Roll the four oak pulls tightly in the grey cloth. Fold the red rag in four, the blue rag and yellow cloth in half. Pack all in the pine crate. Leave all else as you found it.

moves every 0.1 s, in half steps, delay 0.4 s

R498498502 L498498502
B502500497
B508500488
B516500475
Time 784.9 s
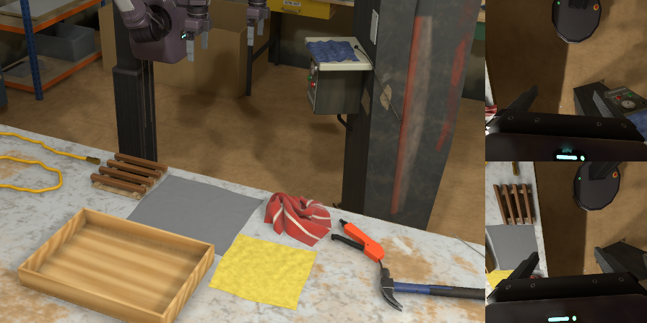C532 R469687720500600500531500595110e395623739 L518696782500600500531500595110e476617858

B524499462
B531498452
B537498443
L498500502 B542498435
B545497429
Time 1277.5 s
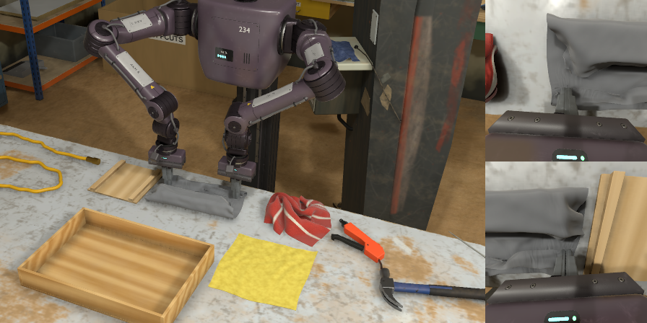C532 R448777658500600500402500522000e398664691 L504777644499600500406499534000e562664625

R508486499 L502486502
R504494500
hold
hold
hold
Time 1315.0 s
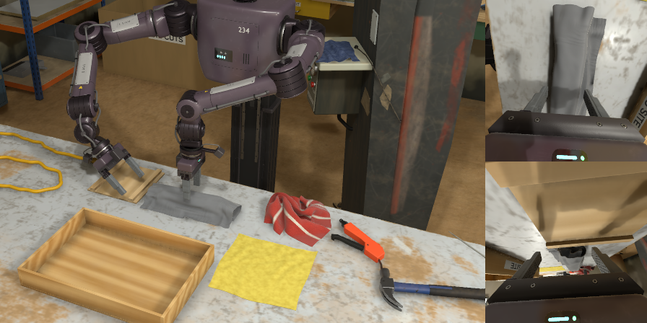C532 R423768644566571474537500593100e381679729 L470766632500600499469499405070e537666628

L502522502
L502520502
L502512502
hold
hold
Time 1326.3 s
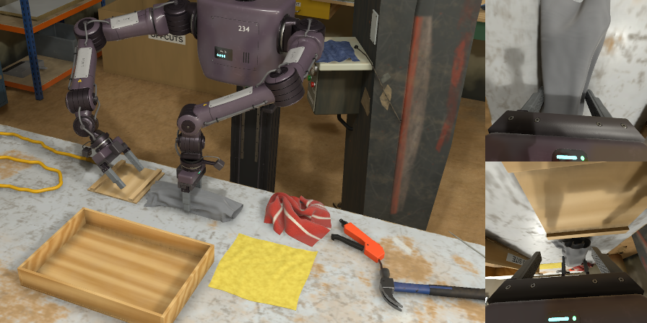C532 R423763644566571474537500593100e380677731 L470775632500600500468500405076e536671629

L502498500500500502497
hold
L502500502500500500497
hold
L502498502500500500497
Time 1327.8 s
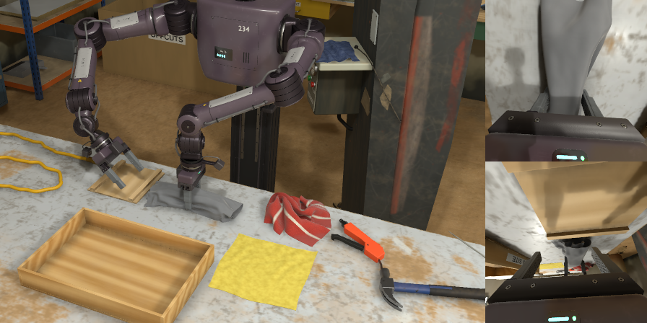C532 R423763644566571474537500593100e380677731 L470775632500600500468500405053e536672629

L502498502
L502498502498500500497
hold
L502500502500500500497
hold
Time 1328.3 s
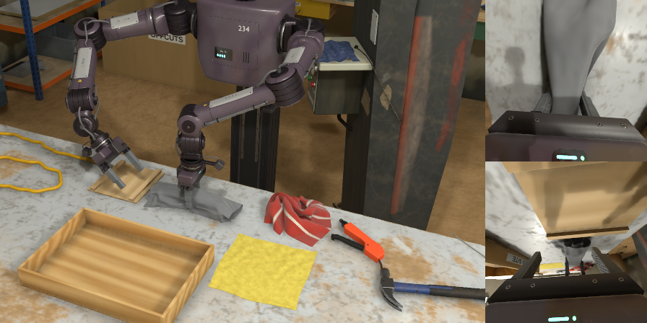C532 R423763644566571474537500593100e380677731 L470775632500600500468500405047e536672629

L502498500500500500497
hold
L502500502500500500497
hold
L504498502500500500497
hold
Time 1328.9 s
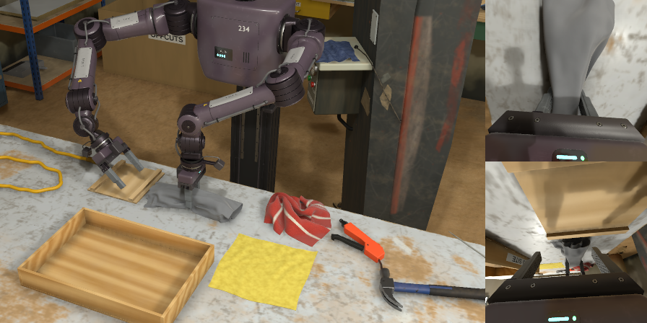C532 R423763644566571474537500593100e380677731 L470775632500600500468500405044e536672629

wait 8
L502500502
hold
hold
hold
L502500502500500500492
hold
hold
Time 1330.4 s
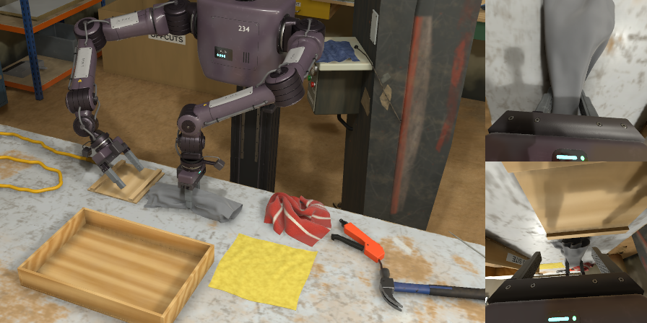C532 R423763644566571474537500593100e380677731 L470775632500600500468500405044e536672629

hold
L502500502500500502504
hold
hold
hold
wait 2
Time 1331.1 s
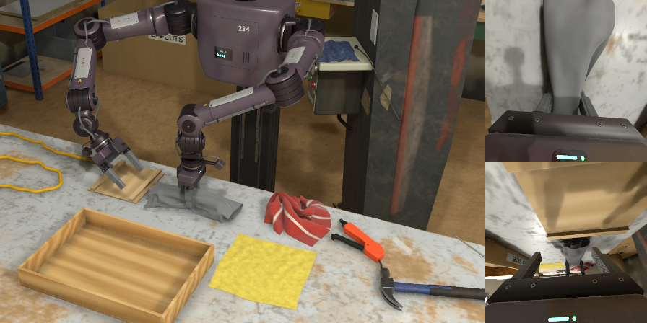C532 R423763644566571474537500593100e380677731 L470775632500600500468500405044e536672629

L502496500
L502492500
L502488502
L509496505
L502490500
L502488502e494486501
Le492490501
L502494502
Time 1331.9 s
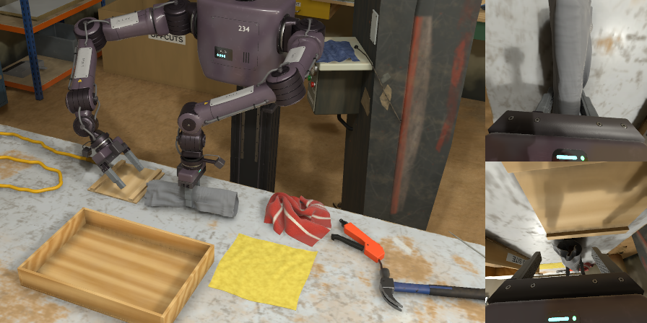C532 R423763644566571474537500593100e380677731 L470774632499600500468500405044e537671629

hold
hold
hold
L502496502
hold
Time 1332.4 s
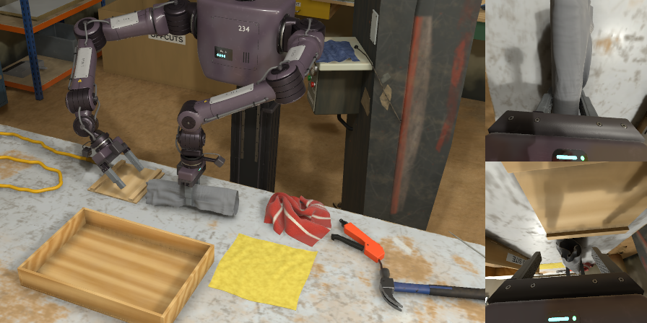C532 R423763644566571474537500593100e380676731 L470772632500600500468500405043e536669628

hold
hold
hold
hold
hold
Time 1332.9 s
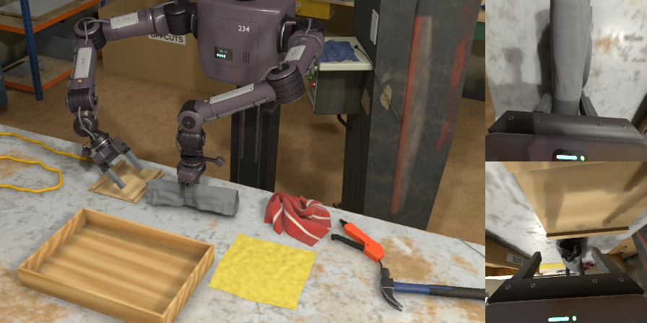C532 R423763644566571474537500593100e380676731 L470772632500600500468500405043e537669628

hold
hold
hold
hold
hold
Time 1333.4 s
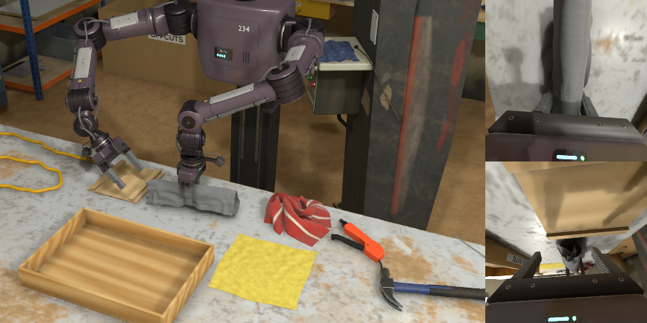C532 R423763644566571474537500593100e380676731 L470772632500600500468500405044e537669628

hold
hold
hold
hold
hold
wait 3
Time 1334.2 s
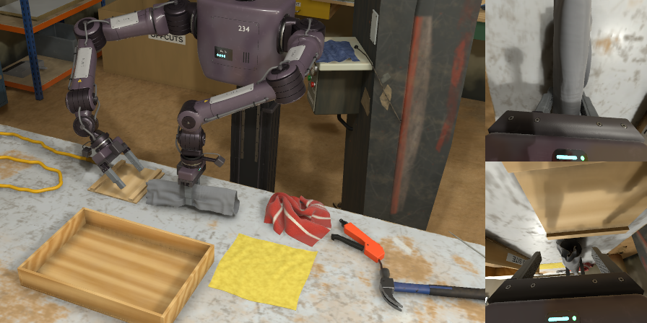C532 R423763644566571474537500593100e380676731 L470772632500600500468500405044e537669628

hold
L502500500500500500508
L502504500
L502506502
L504504502
L504504502
L504506502
hold
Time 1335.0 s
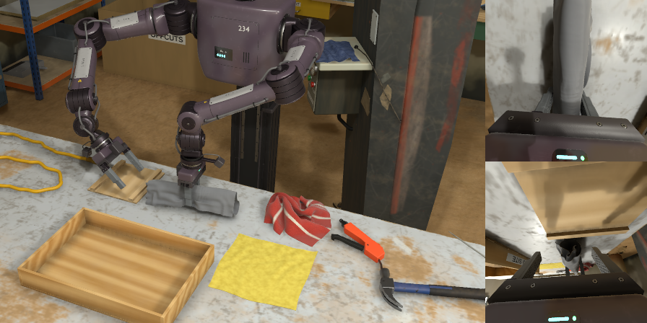C532 R423763644566571474537500593100e380676731 L470773632500600500468500405045e536670629

hold
hold
L504506502500500498521
hold
hold
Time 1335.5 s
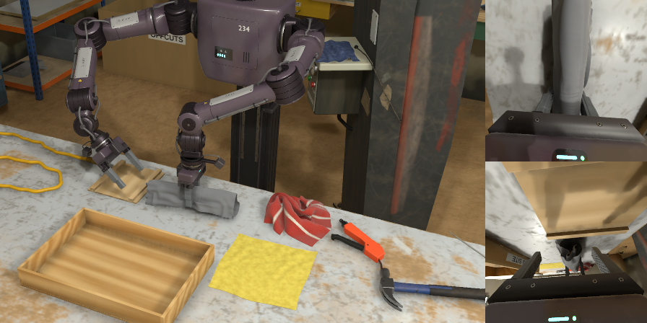C532 R423763644566571474537500593100e380676731 L470774631499600500468500405045e536670629

hold
hold
hold
L502498504
hold
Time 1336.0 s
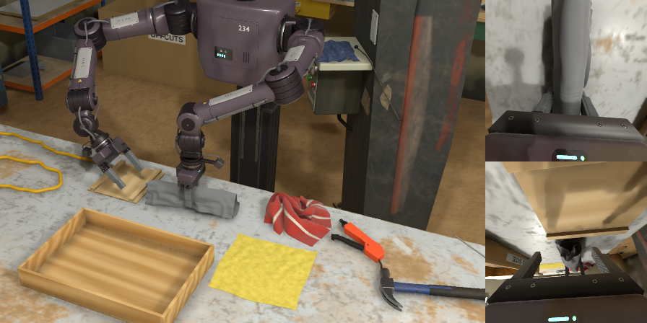C532 R423763644566571474537500593100e380677731 L470774631500600500468500405049e536670629

hold
hold
L502490500
L502472500
L502458502
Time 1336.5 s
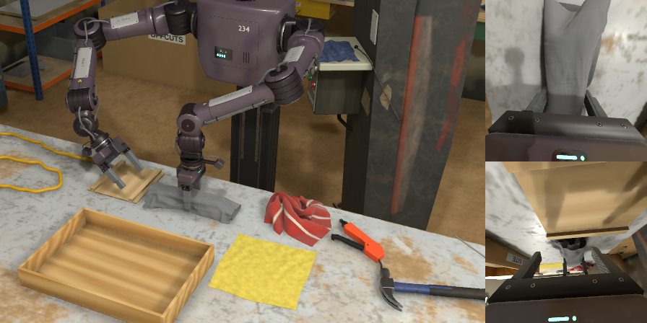C532 R423763644566571474537500593100e380676731 L470774632500600500468500405066e536671629

L502456502
L504450502
Re501502494 L502438500e506462497
L502446502e502458498
L502472502
hold
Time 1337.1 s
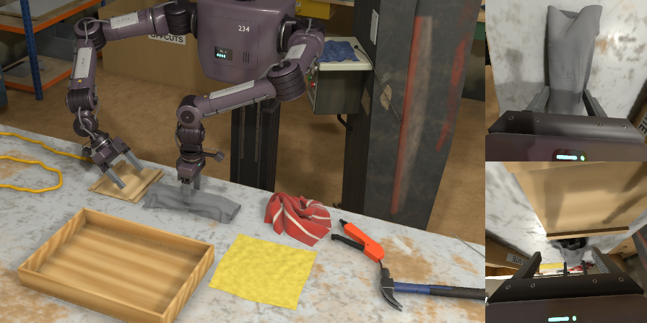C532 R423763644566571474537500593100e380676731 L470766632500600500468500405066e538665628

hold
hold
hold
R506494499499488508460 L511498495500512502460
R512492497500476514460 L519498488500524502460
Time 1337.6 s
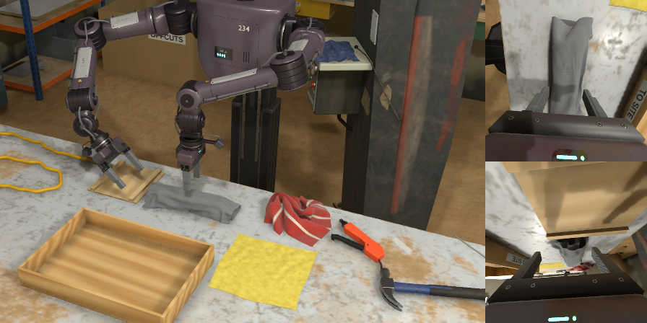C532 R423763644566571474537500593100e380676731 L470757632500600500468500405066e538660628

R515490492500470516460 L520500482500528500460
R513492492500470518500 L518500484500528500465
R511492495500472518460 L518498486500528500500
R511492495500472516460 L520498486500528500500
R511490495500470516460 L518498486500528500500
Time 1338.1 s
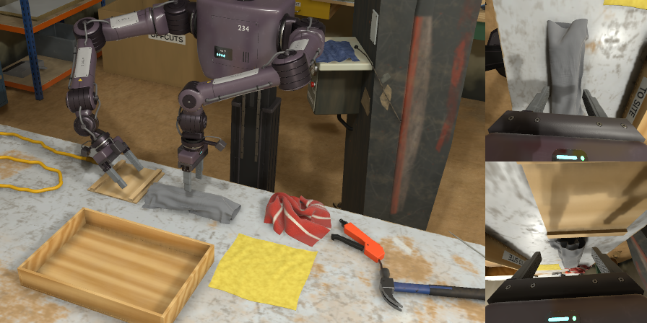C532 R423762644564574480529502596100e380675727 L472757630500600500460500408059e540659627

R511490493500470518500 L518498486500528500500
R511492493500472518500 L520500486500528500500
R511492493500472516500 L520500486500528500500
R509492495500472516500 L518498484500528500500e510486499
R509490493500472518500 L518498484500528500500e504484502
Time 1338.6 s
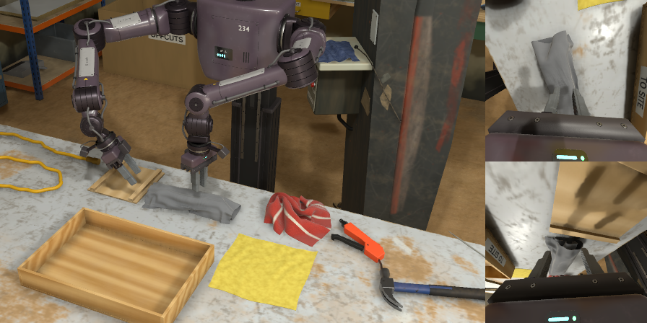C532 R427760641554584498497504600044e385670711 L477757625500600500435500424024e544656626

R509490493500470518500 L520498486500528500500
R511492493498470516500 L520498486500528500500
R513498490495470513500 L517500486500528500500
R513504490493470511500e526488465 L515506490500530500500
R513508490489468509500e523484473 L513506492500530502500
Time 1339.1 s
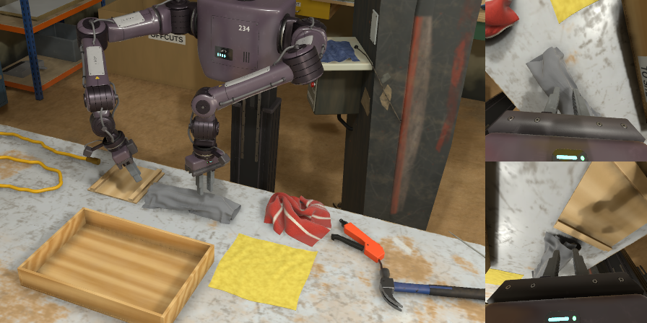C532 R429758639538592510470502595024e391666700 L481757621500600500417500445024e547653626

R515508488489468509500e521490471 L515506490500530502500
R515508488489468509500 L515506492500530500500
R513506488489468509500 L515506492500530500500
R513506488491468509500 L513506490500532500500
R513506488491468509500 L513506490498532500500
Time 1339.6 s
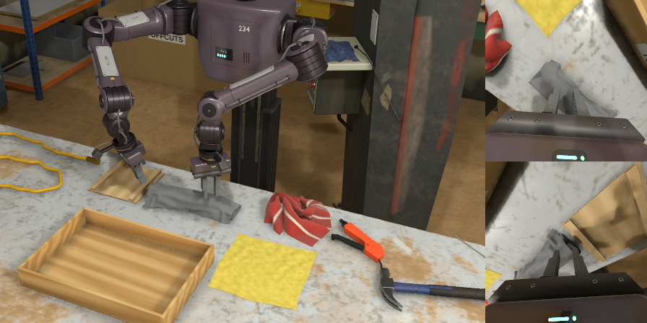C532 R431759636525596513446502584024e395662693 L485758617500600500406500467024e549651626

R513508486489468509500 L513506492498530500500
R515508488489468509500 L515506492500530500500
R513506488489468509500 L515506490500530500500
R513506486489468509500 L513506490500530500500e506514497
R513506486491470509500 L513506492500532500500
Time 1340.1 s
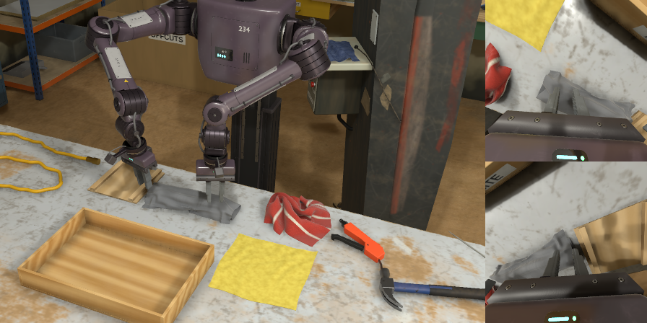C532 R434761632513599510422504563024e400660688 L489760614500600500400500497024e551650626

R513506488491472507500 L513508492500530500500
R509502493493482505500 L507502495500518500500
hold
hold
hold
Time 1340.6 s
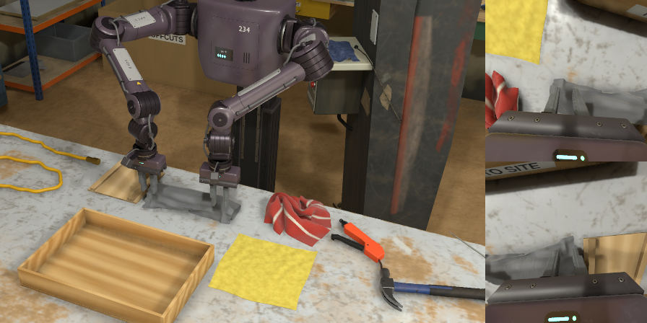C532 R438763628502600503407501536024e404659684 L492763611500600500403500526024e553651626

hold
L502500502
hold
hold
L500500504
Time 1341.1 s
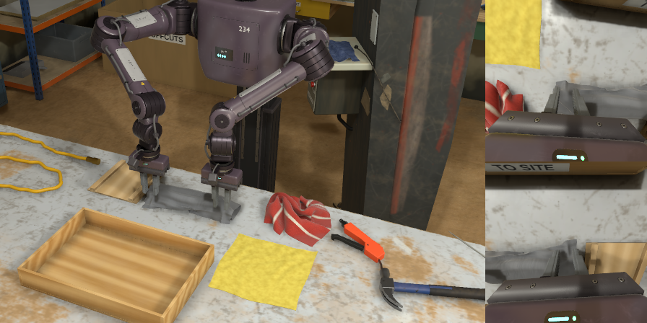C532 R439764627500600500404500529024e405659683 L493763611500600500406500534024e553650626

hold
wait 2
R497524506500486500497 L506524503500500500497
R493546511500474500500 L513546507e500536496
R495540509500482500500e509516491 L511542507e502540496
R498522504500494500500 L504524502e504530496
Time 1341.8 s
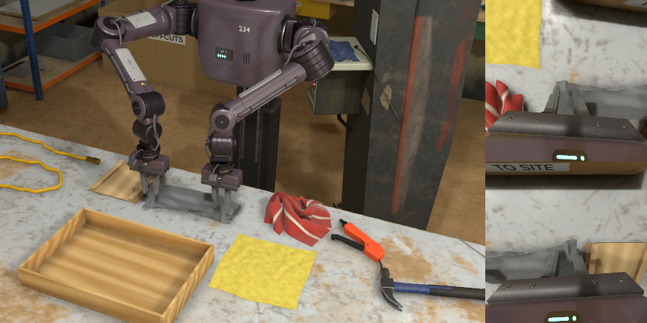C532 R439764627500600500404500529024e405659683 L493763611500600500406500534024e553651626

R500514502 L502518502e496522498
R500516504 L503520506
R500518504 L500518504
R500520502 L502518504
R500518502 L502518504
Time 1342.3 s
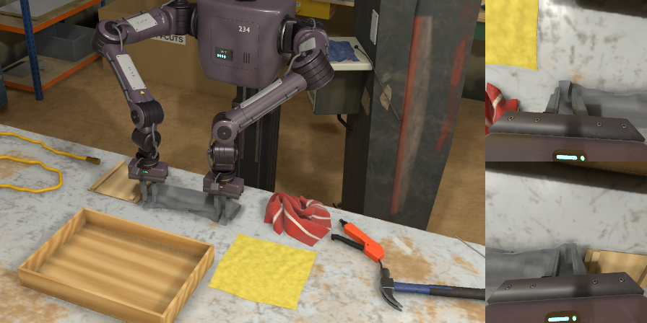C532 R438772628500600500401500517021e406662682 L495772611500600501406500534021e553658625

R502512502 L500512502
L500506502
R500504502
hold
hold
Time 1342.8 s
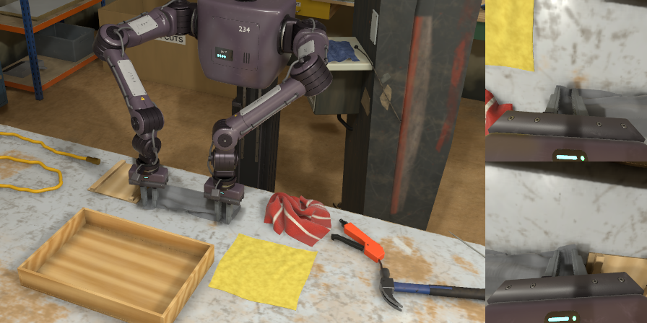C532 R438777628500600500401500517021e407665682 L495777612500600500406500534021e552661625

hold
R500502504500500500496 L502502502500500500496
hold
hold
L502502502500500500497
R500504502500500502497
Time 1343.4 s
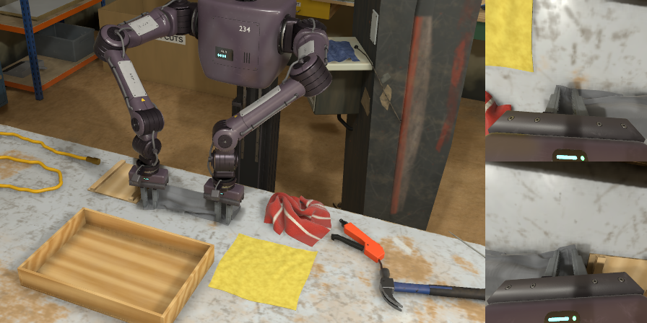C532 R438777628500600500401500517021e407665682 L495777612500600500406500534021e552661625

hold
R498502504502500500497 L502502502500500500497
hold
hold
hold
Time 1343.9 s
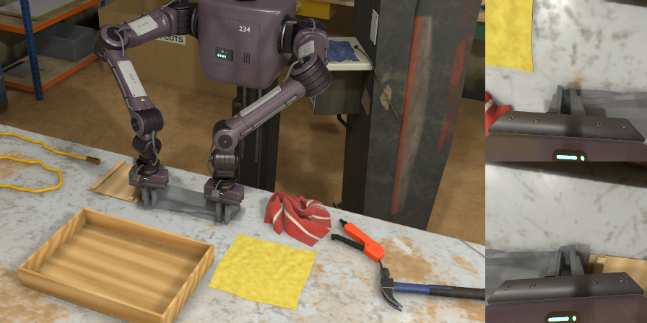C532 R438777628500600499401500516014e407665682 L495777612500600500406500534014e552661625

R498504504500500502497 L500502502500500500497
hold
R500502504500500502497 L502502504500500500497
hold
R498504504 L502502502
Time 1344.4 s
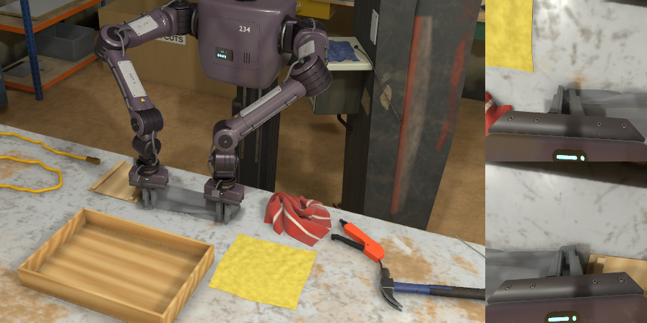C532 R438777628501600500401501516008e407665682 L495777612500600500406500534008e552661625

hold
R498504504500500500497 L502502502500500498497
hold
hold
R498504504502502500506 L502502502500500500506
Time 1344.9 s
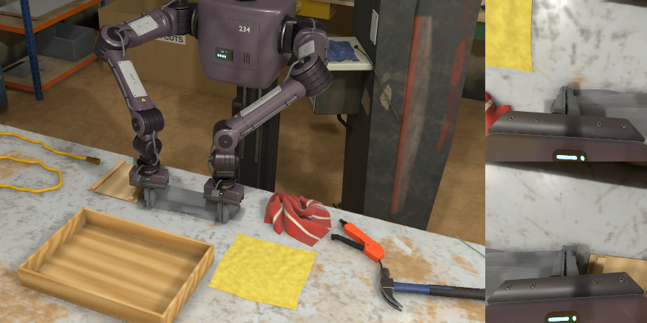C532 R438777628500600500401500516002e407665682 L495777612499600500406499534002e552661625

hold
R498504504500500502500
hold
hold
hold
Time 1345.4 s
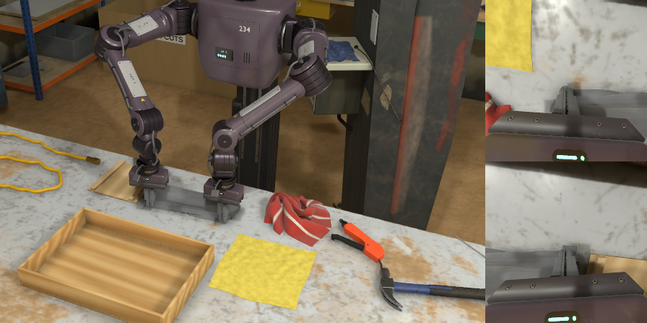C532 R438777628501600500401501517002e407665682 L495777612500600500406500534001e552661625

hold
R500500502502504500500 L502498500
R500496502502508500500 L500496496
R502496502500508502500 L497496492
R502496500500508502500 L495496493
R502498500500506500500 L495496493
R500498500500506500500 L495498493
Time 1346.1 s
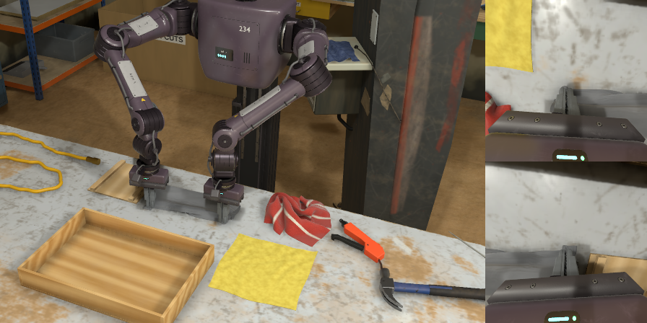C532 R438777628500600500402500518002e407665682 L495777612500600500406500534002e552661625

R500498500500506500500 L495498493
R500498498500506500500 L497498492
R500500498500506500500 L497500492
R500498498 L497500492
R500498498498502500500
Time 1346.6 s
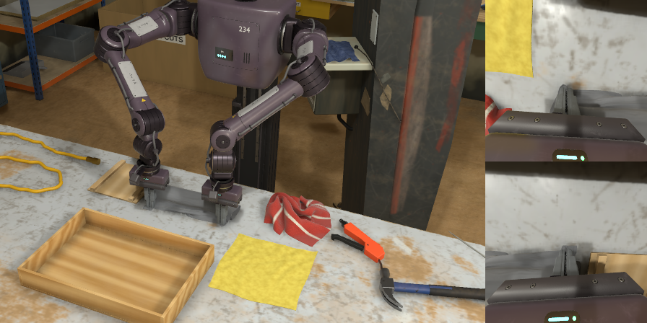C532 R438777628500600500403500525002e408666681 L493777609500600500406500534002e550661625

hold
hold
hold
hold
hold
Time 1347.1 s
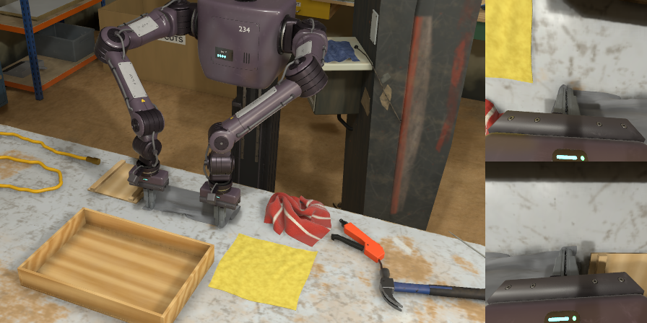C532 R438777627500600500404500528002e408666681 L492777607500600500406500534002e549662626

L500498502
hold
hold
R500500504500500500490 L500500502500500500490
R500502502500500500510 L500504502500500500510
R500502502500500500509 L502504502500500500509
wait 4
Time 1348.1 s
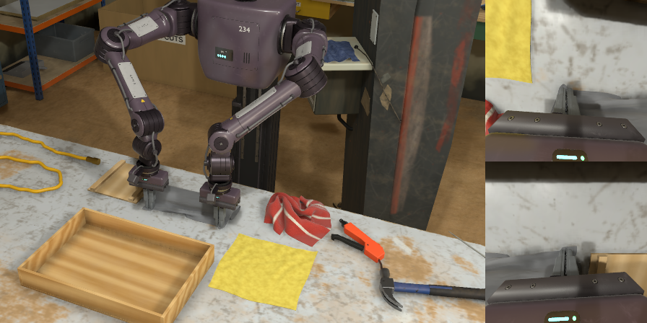C532 R438777627500600500404500528002e408666681 L492777607500600500406500534002e549662626

R500500502500500500511 L500500502500500500511
hold
hold
hold
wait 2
R500494502 L502494500
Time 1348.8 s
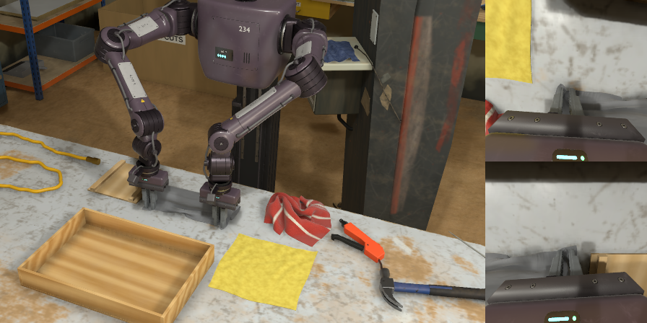C532 R438777627500600500404500528021e408666681 L492777607500600500406500534021e549662626

R500462500 L502462500
R500432498 L500432498
R500446500 L500446500
hold
L500498502
hold
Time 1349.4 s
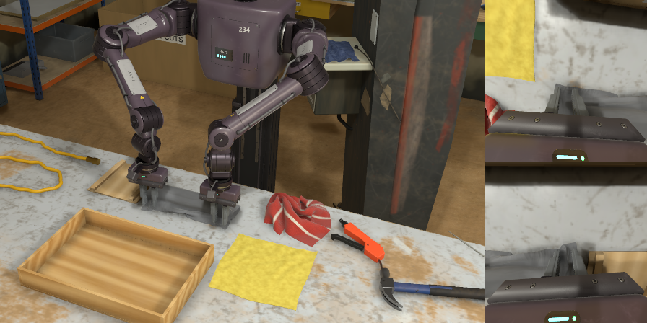C532 R438772626500600500404500528022e407664682 L492772606500600500406500534022e550660625

hold
R502498504
hold
hold
R500498504
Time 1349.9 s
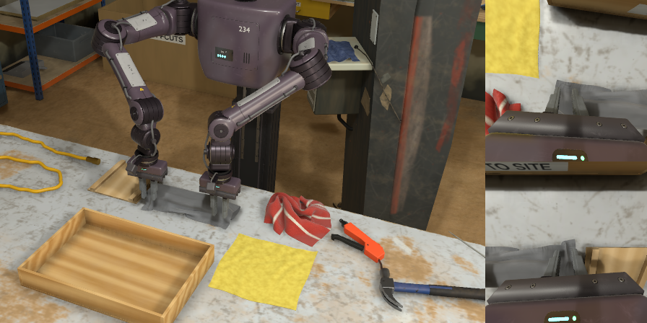C532 R438768626500600500404500528022e406661683 L492768606500600500406500534022e552656626

hold
hold
hold
R505492506502516498540 L501492508502484500540
R509484509506532497540 L500484514506468499540
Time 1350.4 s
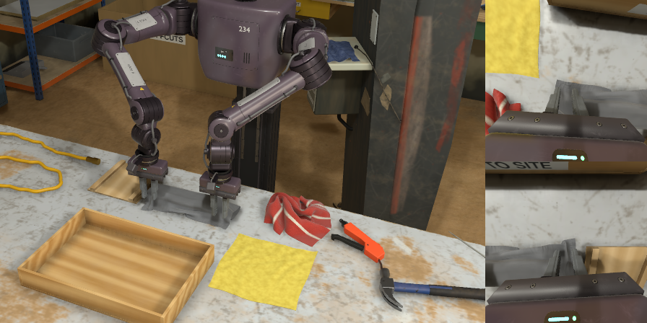C532 R438768626500600500404500528022e406661683 L492768606500600500406500534022e552656626

R511482511506538497540 L498482516508462499540
R511480511506538495540 L498482516506462501540
R510482513506538495540 L500482516506462501540
R510482513506538497537e500498500 L500482516508462499540e502498500
R511482511506536497500 L498482516508462499535
R511482511506536495500 L496482515506464499500
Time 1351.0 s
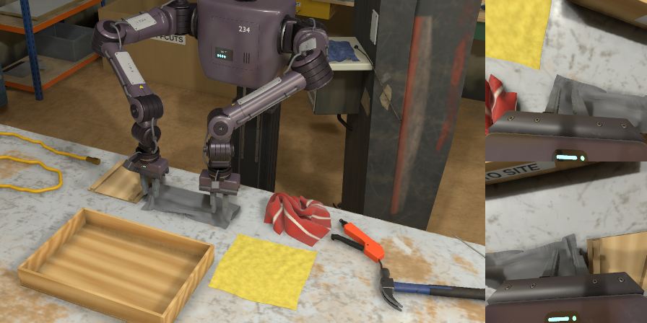C532 R440765628502600503413501549040e404662684 L491765609500600504401499512027e554657625

R513490511505536493500 L498490516506466501500
R513498511503534494500 L496498517504466504500
R513502511502532496500 L494502517504466504500
R515500508500532496500 L494500517504468504500
R515500508501534494500 L496500517504468504500
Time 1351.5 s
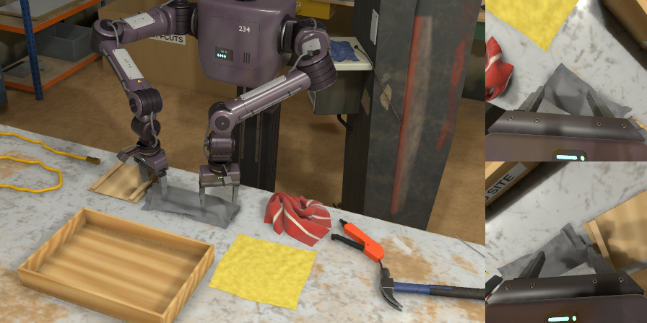C532 R442760630508599506436501577084e402662686 L491760612497599510403500476084e557658625

R513502511501534494500 L494500517502468504500
R515500508500532496500 L494502517502468504500
R515500508502532496500 L494502519504468504500
R515500508501534494500 L494500517504468504500
R513502509501534494500 L496500517504468504500
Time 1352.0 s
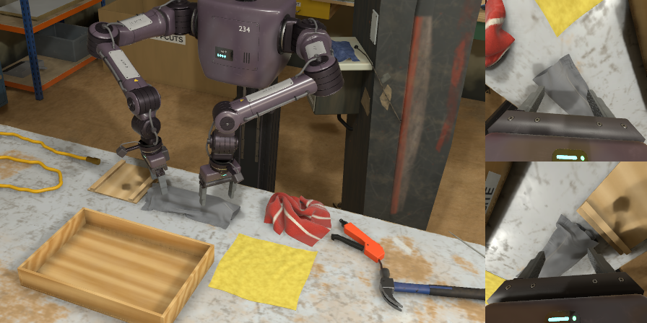C532 R446761632515599504464502593084e399666689 L489761616490599512415498447084e562662625

R513502509499532494500 L494500515502466504500
R513502509500532496500 L494502517502468504500
R515500510502534496500e493510511 L494502517504468504500
R513500509501534494500e491506513 L496500515504468504500
R513500509501532494500 L496500515504468504500
